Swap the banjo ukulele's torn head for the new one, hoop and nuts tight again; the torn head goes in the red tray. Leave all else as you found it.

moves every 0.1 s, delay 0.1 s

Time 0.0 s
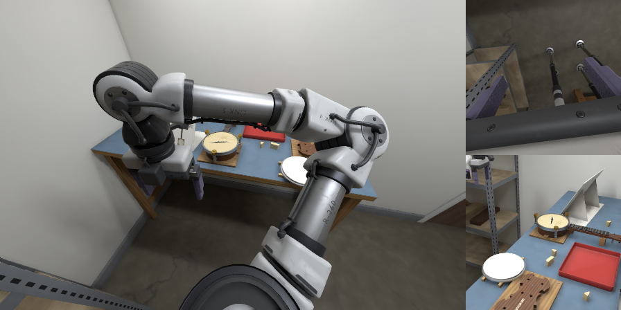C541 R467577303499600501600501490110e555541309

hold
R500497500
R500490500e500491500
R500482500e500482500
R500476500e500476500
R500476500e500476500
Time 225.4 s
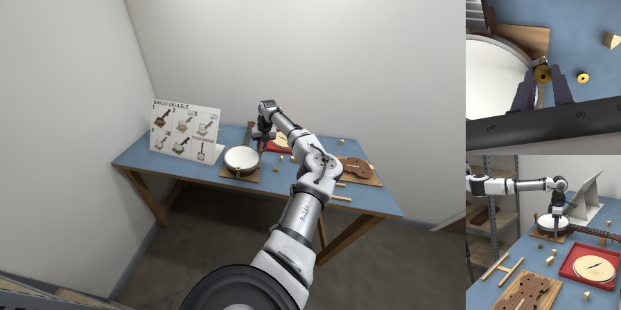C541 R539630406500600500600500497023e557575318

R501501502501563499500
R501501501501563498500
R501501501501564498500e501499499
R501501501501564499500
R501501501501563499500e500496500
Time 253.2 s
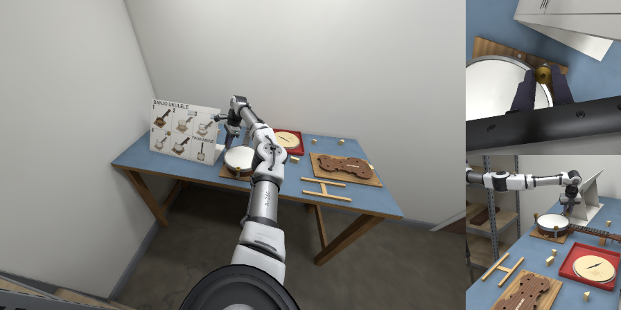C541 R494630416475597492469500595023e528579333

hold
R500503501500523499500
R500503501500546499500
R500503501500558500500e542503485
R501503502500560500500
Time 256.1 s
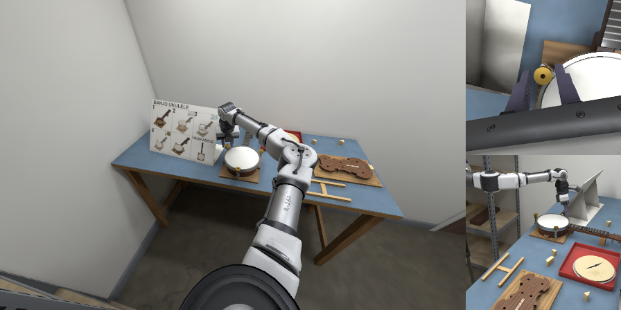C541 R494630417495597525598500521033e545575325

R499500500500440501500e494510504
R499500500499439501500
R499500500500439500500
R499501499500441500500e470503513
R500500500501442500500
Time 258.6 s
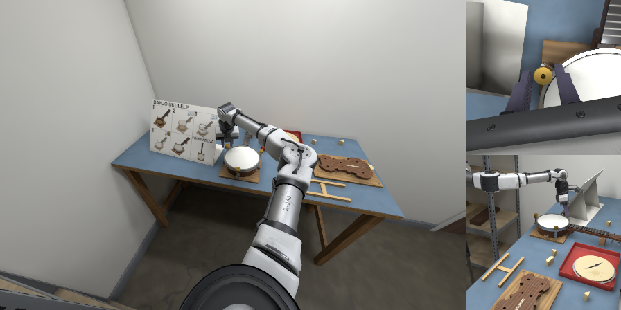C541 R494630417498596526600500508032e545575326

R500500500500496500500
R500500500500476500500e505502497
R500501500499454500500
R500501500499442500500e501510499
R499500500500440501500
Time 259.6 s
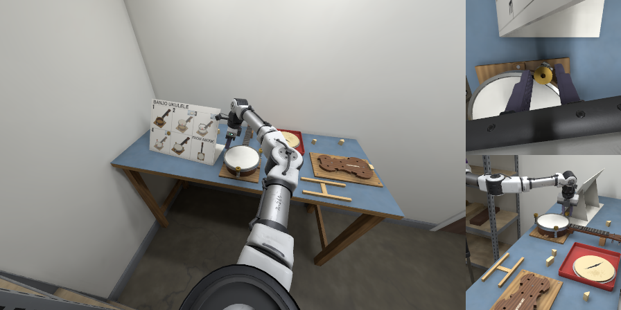C541 R494630416474597500500500600032e537580329

R500500499501476500500e481495506
R500499500501493500500
hold
hold
hold
R500500500500513500500
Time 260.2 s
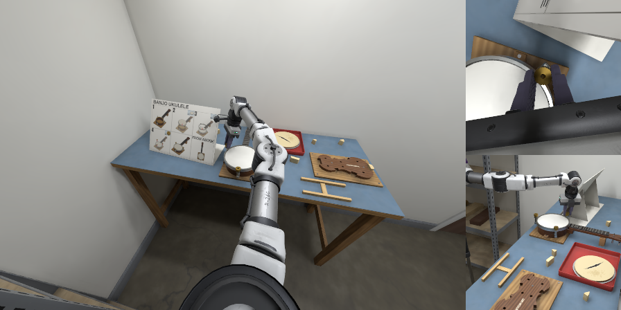C541 R494630416475597492469500595023e528578333

R500500501500534500500
R500500501500551500500e537501487
R500500501500558499500
R500500501500560499500
R500501500500560499500e520491489
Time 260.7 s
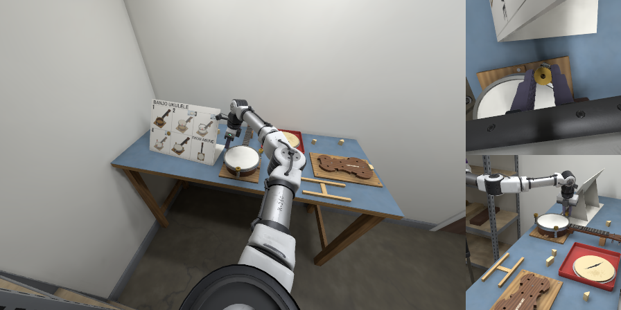C541 R494630417476597508530500595023e541579328

R500500500500560500500
R500500500500560500500
R501500500500557500510e496487501
R500500500500537500500
R500500500500515500500
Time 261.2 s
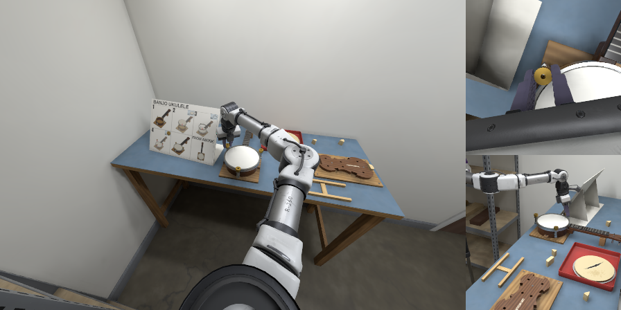C541 R494630417495597525598500521023e545574325

hold
R500500500500496500500
R500500500500476500500
R499500499500454500500
R500501500500442501500e503511499
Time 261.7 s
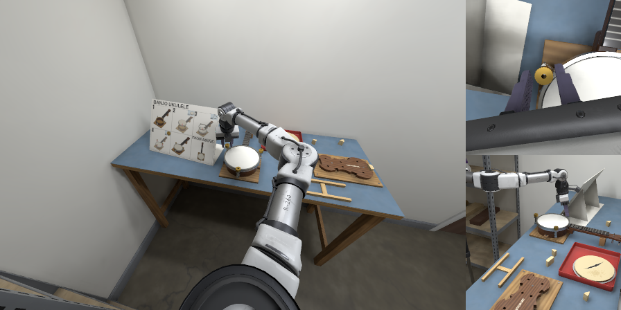C541 R494630417495597525598500521033e545574325

R499501500499440501500
R499500500500440500500
R499500499500439500500e478507512
R500500500500440501500
R500500500500441501500
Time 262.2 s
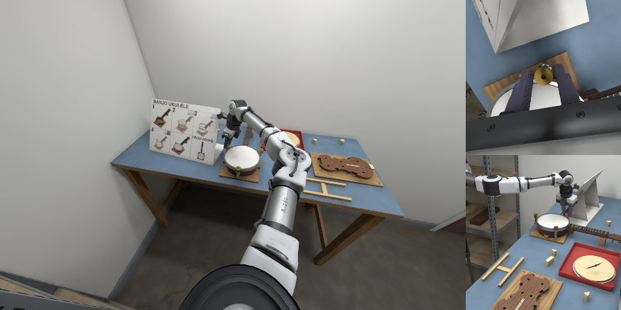C541 R494630417476597508531500595033e541579328

R500501499500454500467
R500499499501476500500
hold
hold
hold
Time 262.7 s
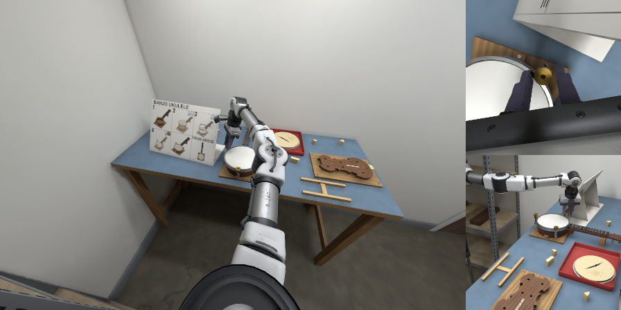C541 R494631416475597492469500595032e528580332

R500501500
R500501500500512499500
R500501501500534499500
R500501501500551500500
R500501501500558500500e536494486
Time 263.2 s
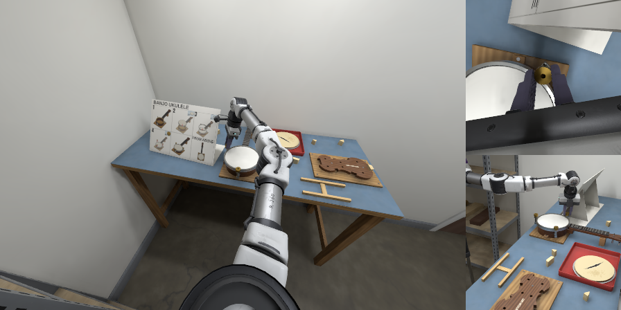C541 R494630416475597498490499599022e533581331

R500501501500560500500
R500501501500561500500
R500501500499560500500e510488494
R500501500500560500500
R500501500500556500500e494485503
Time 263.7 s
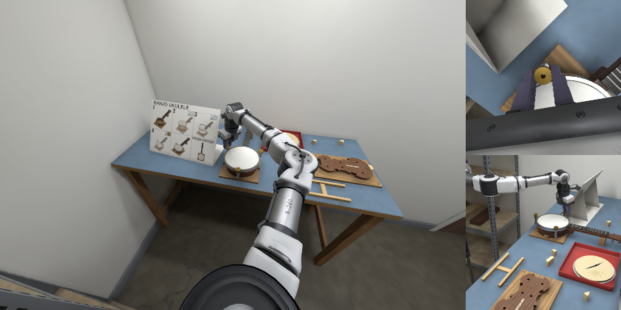C541 R494630417485597522581500558022e546577325

R500501500500537500500
hold
R500501500499503500500
hold
hold
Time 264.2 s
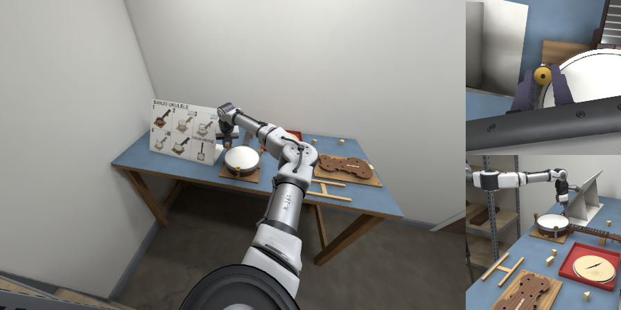C541 R494630417498596526600500508022e544573326

R500501500500500500510
hold
hold
hold
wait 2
R500500500500496500500
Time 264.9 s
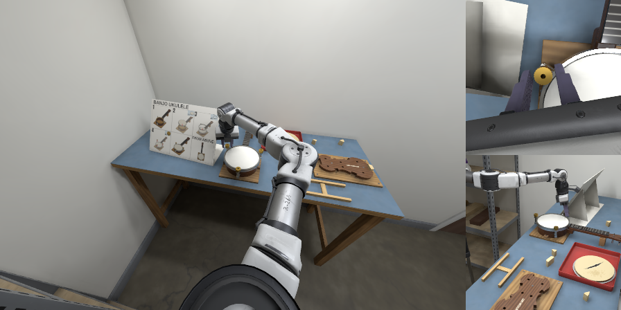C541 R494630417498597526600500508032e545573326

R499500500500476500500
R499500500499454501500e505509498
R500500500499442501500
R500500500500440501500
R499500500500440501500
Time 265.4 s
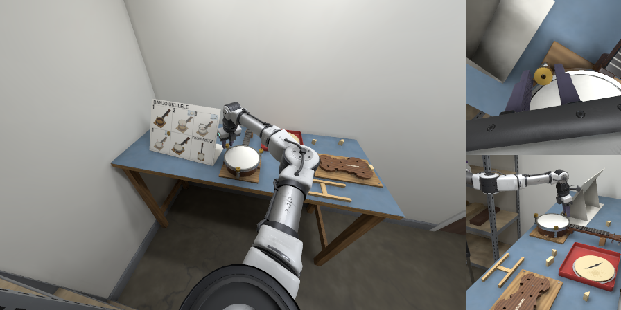C541 R494630417485597521582500557032e546576325

R499500500500440500500e478505511
R499500499501440500500
R500500499501441500500
R500500500500454501468
R500500500500476500500
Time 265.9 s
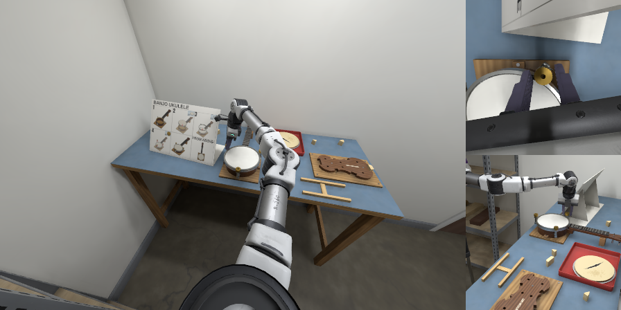C541 R494631416474597498490500600032e533580331

hold
hold
hold
hold
R500500501500512500500e511497497
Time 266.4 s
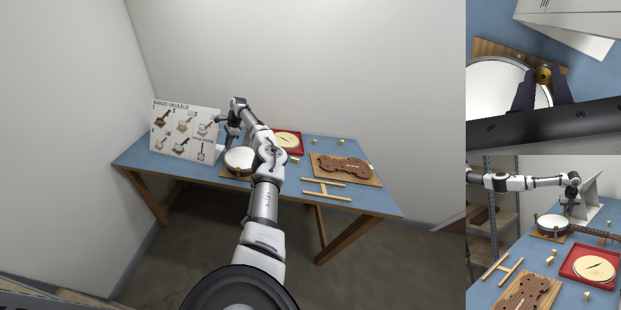C541 R494631416476597492470500595023e528580333

R500500501500534500500
R500500501500551500500e539500486
R500500501500559500500
R500500501500560499500
R500500501500561499500e518489491
